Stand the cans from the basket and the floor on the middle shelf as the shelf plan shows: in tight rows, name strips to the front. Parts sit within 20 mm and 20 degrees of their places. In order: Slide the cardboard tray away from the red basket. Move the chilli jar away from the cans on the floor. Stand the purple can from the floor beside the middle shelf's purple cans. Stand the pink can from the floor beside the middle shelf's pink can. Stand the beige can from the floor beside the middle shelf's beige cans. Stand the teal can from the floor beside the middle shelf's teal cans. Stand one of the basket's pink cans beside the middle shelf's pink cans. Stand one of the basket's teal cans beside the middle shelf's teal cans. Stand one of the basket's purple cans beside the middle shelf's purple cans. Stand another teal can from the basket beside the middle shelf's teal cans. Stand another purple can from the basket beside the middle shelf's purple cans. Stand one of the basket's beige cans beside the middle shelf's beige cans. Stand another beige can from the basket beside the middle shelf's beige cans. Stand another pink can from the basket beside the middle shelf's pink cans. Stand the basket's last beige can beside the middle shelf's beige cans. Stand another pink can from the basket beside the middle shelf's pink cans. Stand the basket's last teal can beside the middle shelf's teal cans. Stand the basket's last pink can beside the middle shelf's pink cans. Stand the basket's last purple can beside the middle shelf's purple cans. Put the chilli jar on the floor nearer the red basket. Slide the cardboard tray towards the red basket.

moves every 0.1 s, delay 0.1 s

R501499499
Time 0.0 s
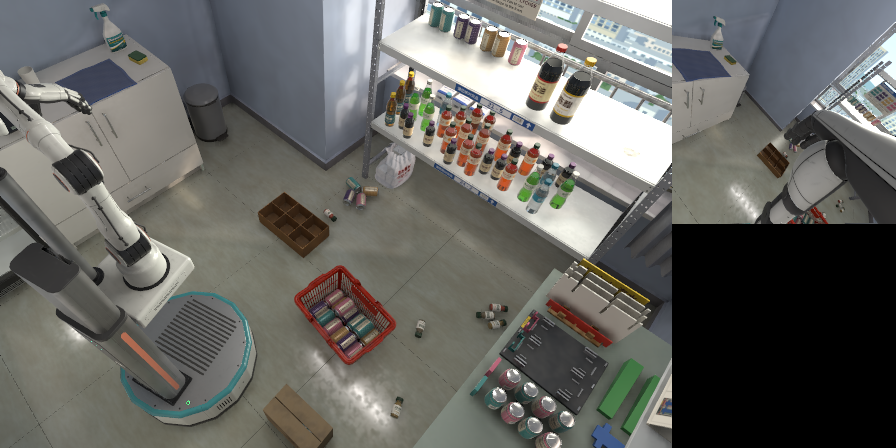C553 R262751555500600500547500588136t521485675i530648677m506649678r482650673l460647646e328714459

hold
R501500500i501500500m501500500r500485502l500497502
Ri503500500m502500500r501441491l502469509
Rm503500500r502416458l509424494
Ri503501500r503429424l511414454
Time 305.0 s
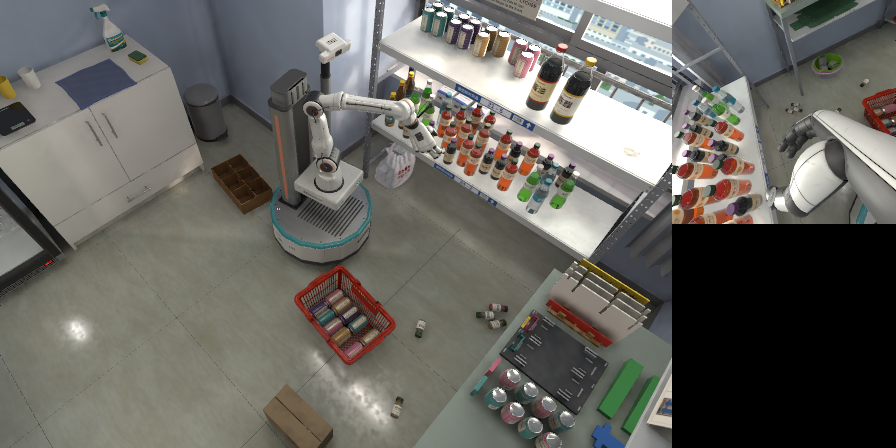C553 R628868647558564550521547414064t521524677i534610678m509609678r486557594l470556585e480822668

R488542475502509510500
R486541476502509510500
R484540477501509509500
R482538479501509509500
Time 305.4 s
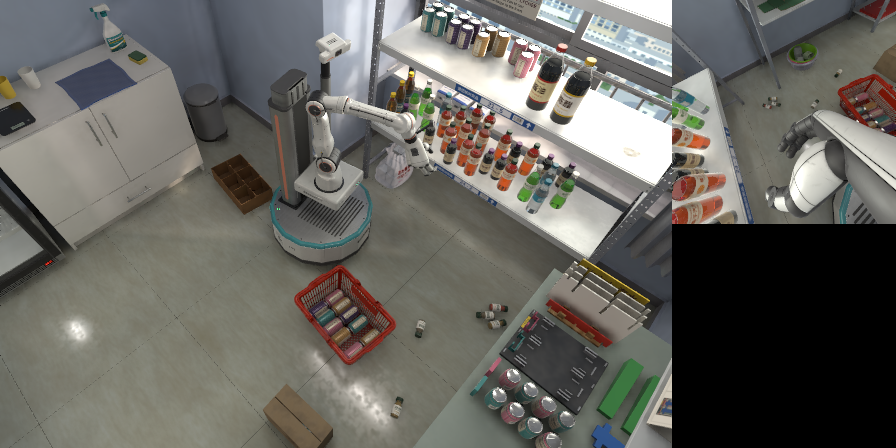C553 R622887636555570545503552415064t521524677i534610678m509609678r486557594l470556585e484821668

R480537480501508509500
R480534481501508508500
R479532483501507508500
R484523488501506506500
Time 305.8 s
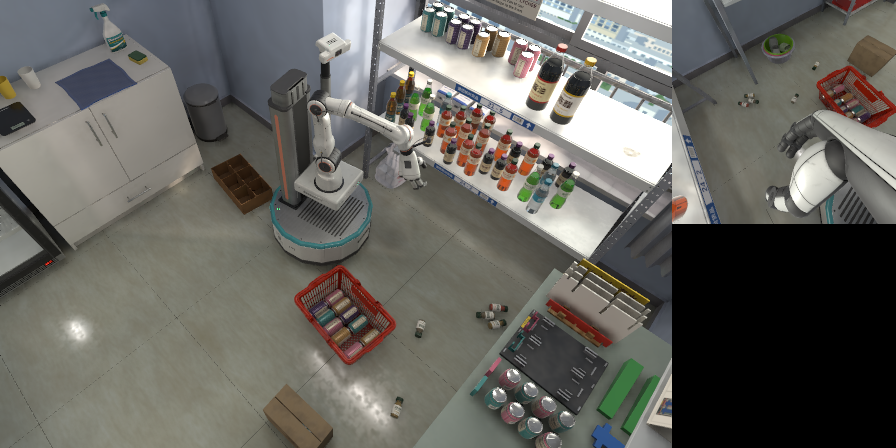C553 R613903627551576540486554417064t521524677i534610678m509609678r486557594l470556585e486821668

R489515492501504504500
R494507496
hold
hold
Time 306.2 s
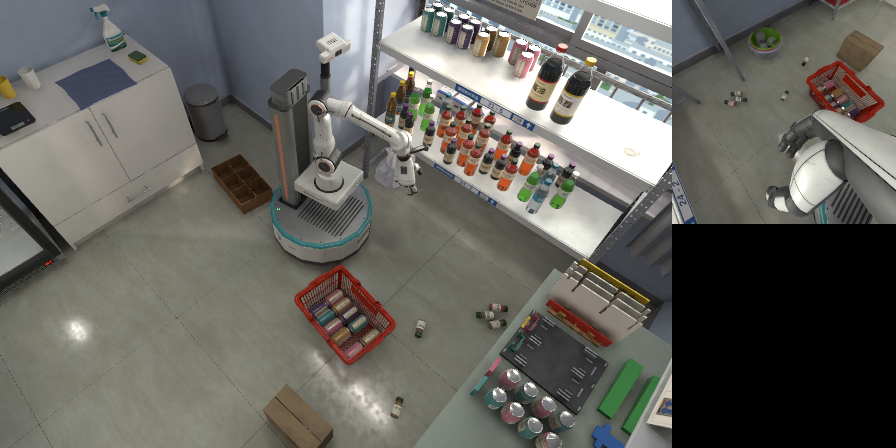C553 R610908625550577540482554418064t521524677i534610678m509609678r486557594l470556585e487821668

hold
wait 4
R500500500
hold
hold
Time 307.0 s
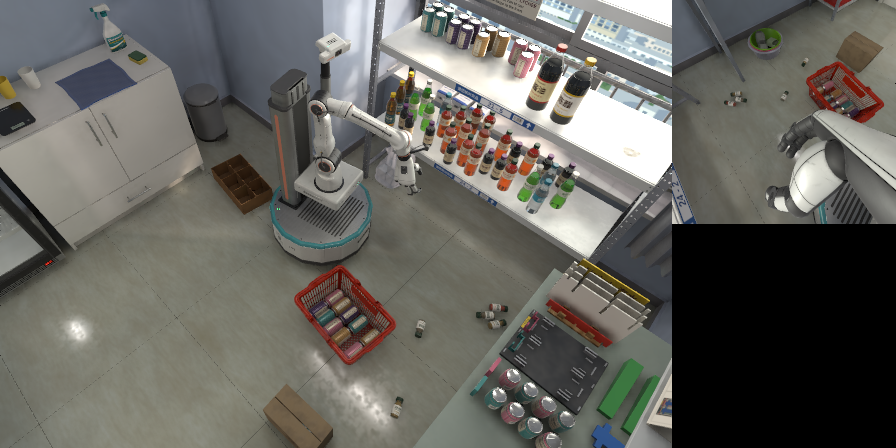C553 R611908625550577539482554418064t521524677i534610678m509609678r486557594l470556585e487821668

hold
R500497500
R500492500e500493500
R499484500e500484500
R499478500e500479500
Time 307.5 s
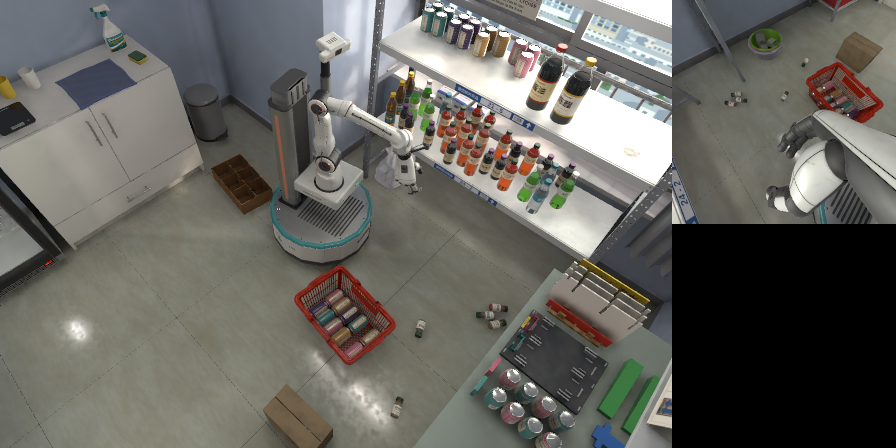C553 R611904625550577539482554418064t521524677i534610678m509609678r486557594l470556585e487818668

R499474500e500479500
R500474500e500479500
R500478500e501479500
R500480500e501479500
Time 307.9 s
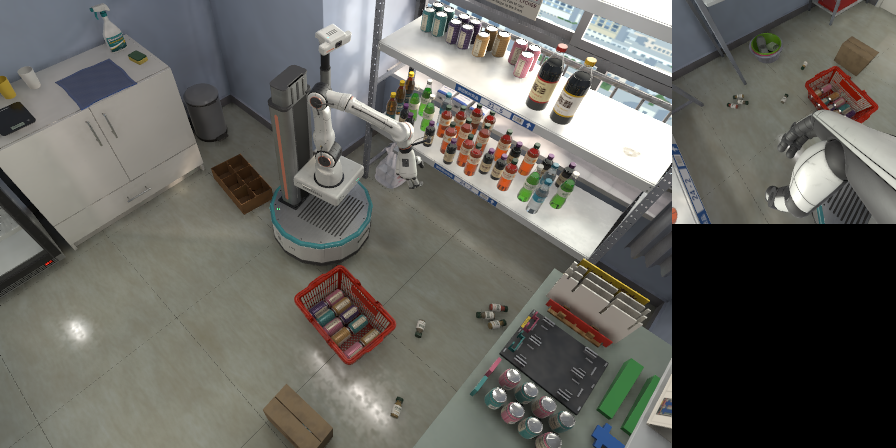C553 R611893625550577539482554418064t521524677i534610678m509609678r486557594l470556585e486808668

R499480500e500479500
R499479499e500479500
R499479499e500479500
R500482500e501479499
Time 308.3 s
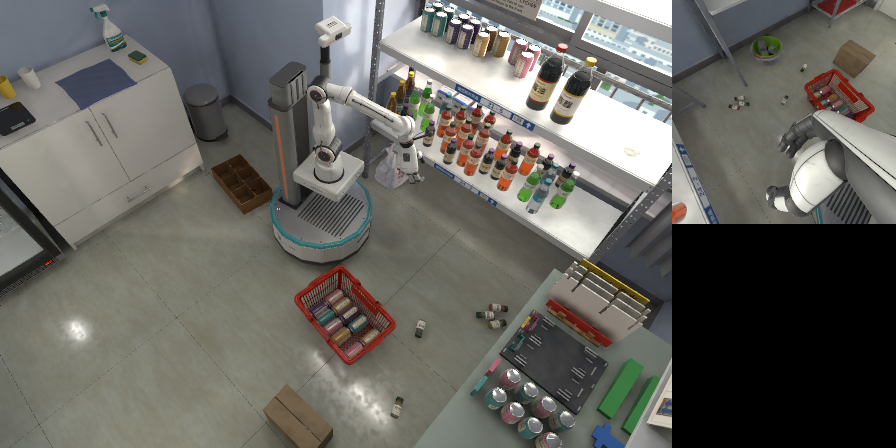C553 R610884625550577539482554418064t521524677i534610678m509609678r486557594l470556585e486799668

R500489500e502483499
hold
R499499500
hold
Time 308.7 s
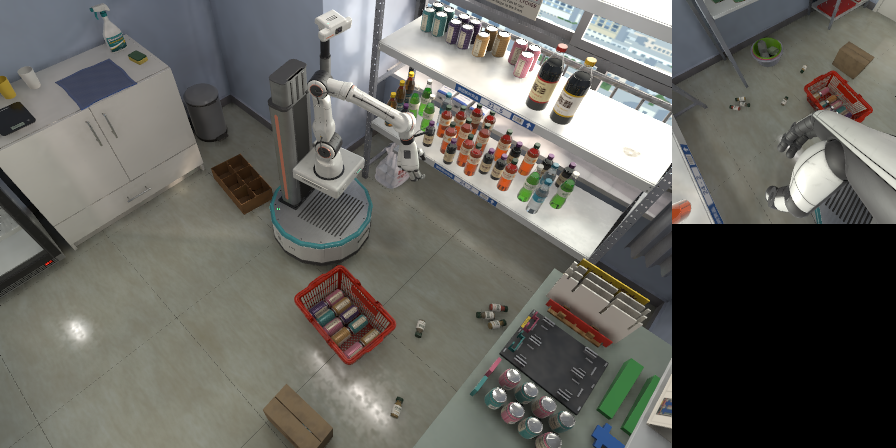C553 R610882625550577539482554418064t521524677i534610678m509609678r486557594l470556585e487795668

hold
hold
B501501498
B505504491
B511510481
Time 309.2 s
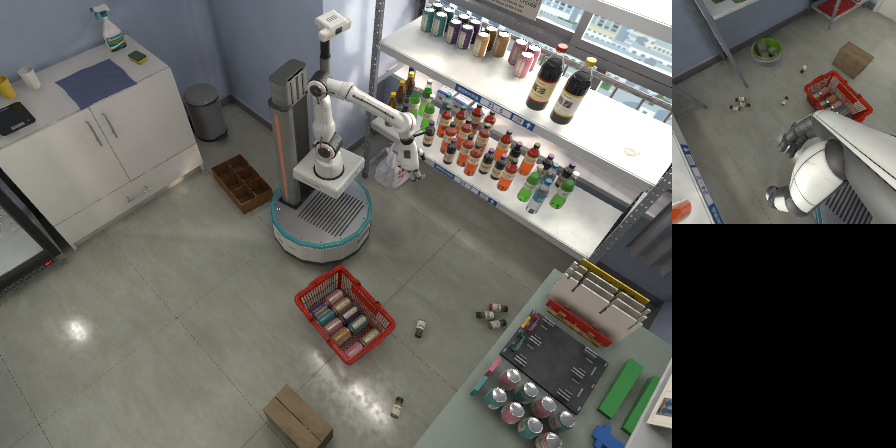C553 R611881625550577539481554418064t521524677i534610678m509609678r486557594l470556585e488795668

B518516469
B524522458
B530526447
B536530439
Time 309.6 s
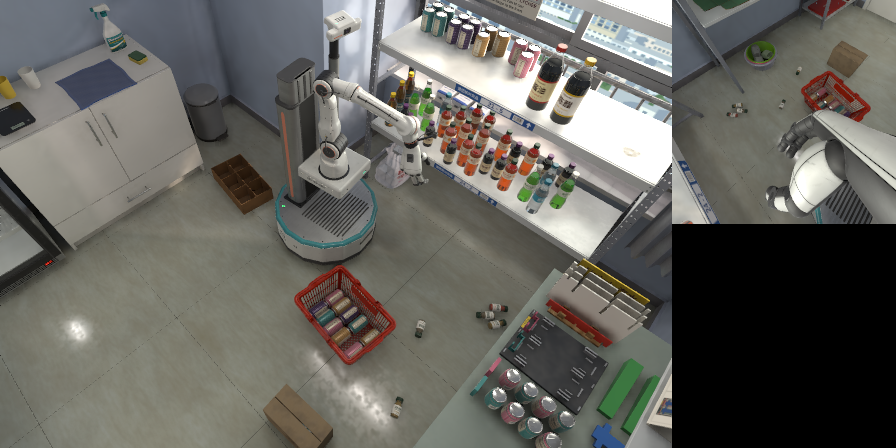C553 R616881613554577533473554420065t521524677i534610678m509609678r486557594l470556585e500795669

B540533432
B542535428
B543536426
B544536424
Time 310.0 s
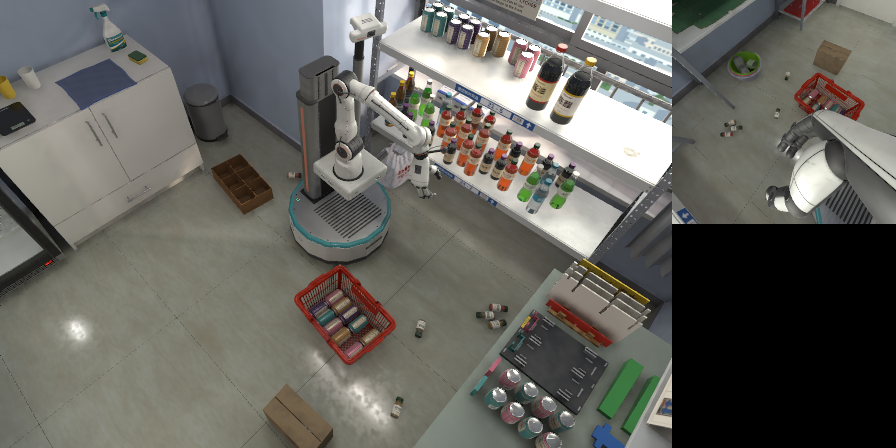C553 R624881588560577521457554428065t521524677i534610678m509609678r486557594l470556585e523795667

B545536424
B543535427
B540533431
B536530438
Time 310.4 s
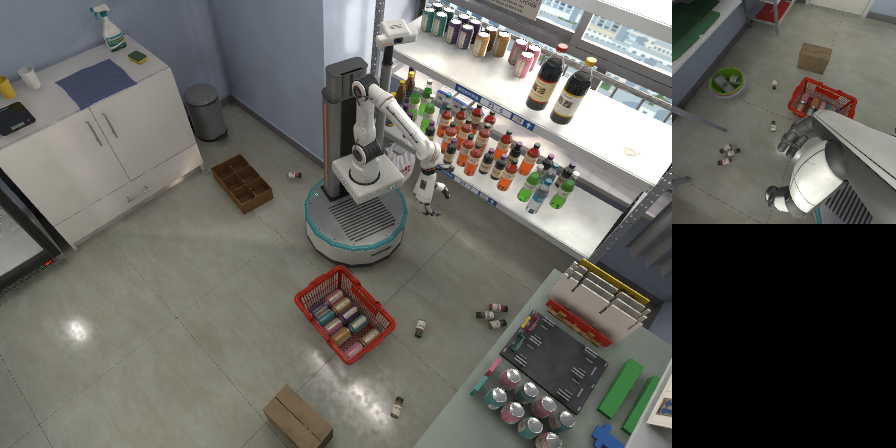C553 R626881559563577507441554440065t521524677i534610678m509609678r486557594l470556585e545795660

B531526446
B526522454
B520518464
B514513476
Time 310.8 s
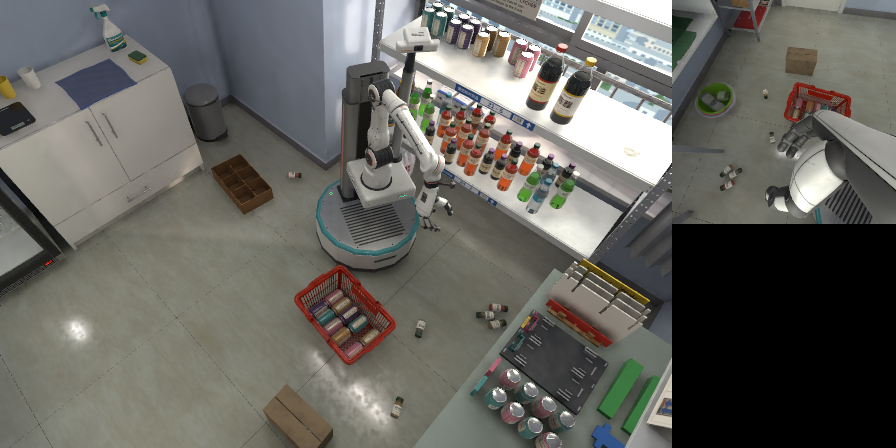C553 R623881540564577497433554450065t521524677i534610678m509609678r486557594l470556585e558795653

B507506488
B504503493
B506507488
B512514477
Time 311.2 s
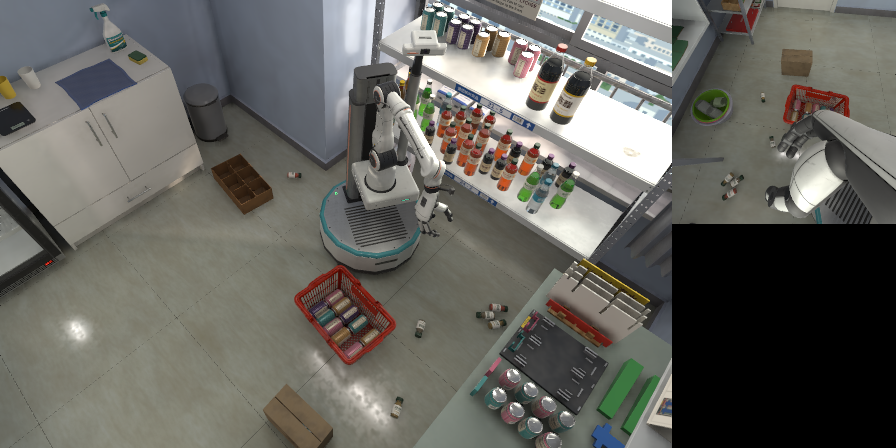C553 R622881535564577495431554453065t521524677i534610678m509609678r486557594l470556585e561795651

B519521465
B525526454
B531531444
B535535437
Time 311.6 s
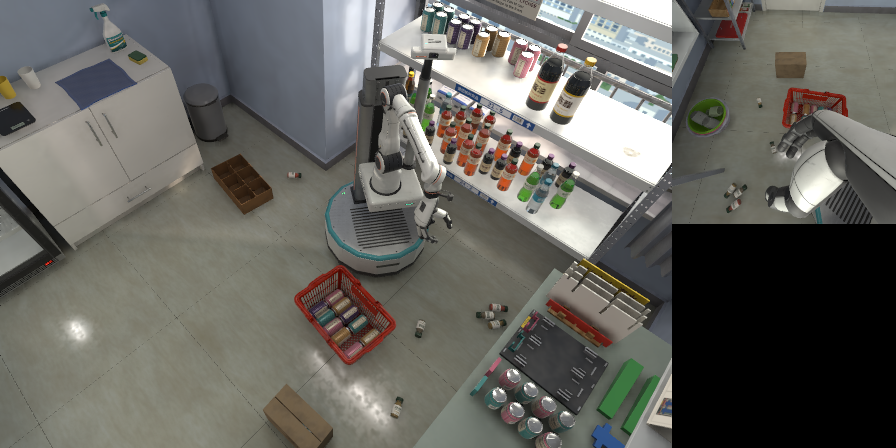C553 R618881522562577487425554461065t521524677i534610678m509609678r486557594l470556585e573795643

B538538430
B541540426
B542541424
B542541424
